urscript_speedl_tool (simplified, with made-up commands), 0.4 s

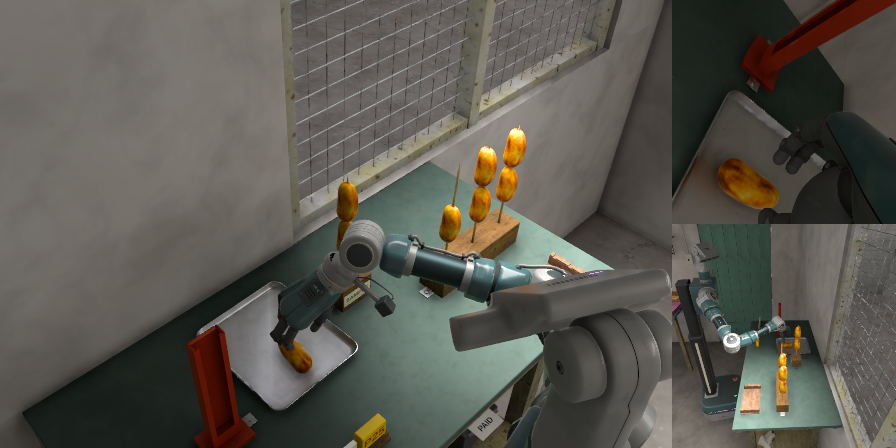R -62 998 818, -14 96 24, -82 2 -57, 41, tips 15 19 124, 24 75 125, 6 75 125, -10 40 66, -22 39 60. Base. Camera 1930, 0 67 74, 100 0 0

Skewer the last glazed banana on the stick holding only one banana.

speedl(in_tool([0.006, 0.018, 0.031, -0.07, 0.12, -0.11]), a=5)
rq_move(147)
set_thumb([0.000, 0.000, 0.000])
set_index([0.000, 0.000, 0.000])
set_middle([0.000, 0.000, 0.000])
set_ring([0.000, 0.000, 0.000])
set_little([0.000, 0.000, 0.000])
set_base([0.000, 0.000, 0.000])
